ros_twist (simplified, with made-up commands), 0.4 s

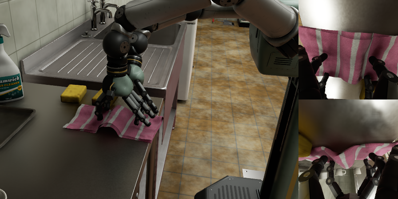R 569 348 35, 4 65 -76, -100 8 1, 100, tips 0 -60 146, 23 100 132, 0 57 147, -23 101 131. L 575 417 35, -2 2 -100, 100 -8 -3, 100, tips 0 60 145, 23 -99 132, 0 -58 147, -23 -103 129. Camera 381 1247 529, 11 -89 -45, -99 -14 4

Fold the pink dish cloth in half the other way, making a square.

right_twist: {linear: {x: 0.019, y: -0.003, z: -0.001}, angular: {x: 0.00, y: 0.00, z: 0.00}}
right_gripper: {position: 0.079}
right_thumb: {thumb_x: 0.000, thumb_y: 0.018, thumb_z: -0.002}
right_index: {index_x: 0.000, index_y: 0.000, index_z: 0.000}
right_middle: {middle_x: 0.000, middle_y: -0.015, middle_z: 0.000}
right_ring: {ring_x: 0.000, ring_y: 0.000, ring_z: 0.000}
left_twist: {linear: {x: 0.017, y: -0.001, z: -0.001}, angular: {x: 0.00, y: 0.00, z: 0.00}}
left_gripper: {position: 0.076}
left_thumb: {thumb_x: 0.000, thumb_y: -0.018, thumb_z: 0.002}
left_index: {index_x: 0.000, index_y: 0.000, index_z: 0.000}
left_middle: {middle_x: 0.000, middle_y: 0.031, middle_z: 0.001}
left_ring: {ring_x: 0.000, ring_y: 0.000, ring_z: 0.000}
